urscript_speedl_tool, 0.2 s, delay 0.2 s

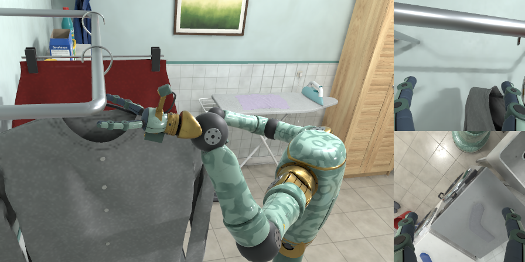R 122 785 1244, 0 100 0, -51 0 -86, 83, tips 0 -50 96, 0 49 97. L -123 263 527, -97 -21 -10, -10 0 100, 83, tips 0 50 96, 0 -49 97. Camera 2100, 4 48 88, 100 -8 0

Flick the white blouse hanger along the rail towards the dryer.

speedl(in_tool([-0.001, -0.001, 0.000, 0.00, 0.00, 0.00]), a=5) # right
rq_move(0) # right
set_thumb([0.000, 0.000, 0.000]) # right
set_index([0.000, 0.000, 0.000]) # right
speedl(in_tool([-0.002, 0.150, 0.039, 0.10, -0.09, 0.03]), a=5) # left
rq_move(0) # left
set_thumb([0.000, 0.000, 0.000]) # left
set_index([0.000, 0.000, 0.000]) # left
